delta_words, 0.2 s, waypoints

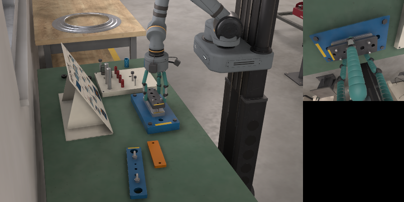R 26 790 1469, 1 100 0, -72 1 69, 79. Base. Camera 879, 0 48 88, 100 -1 0

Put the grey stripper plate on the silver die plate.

R down 1 away 1 tipaway 0 close 9
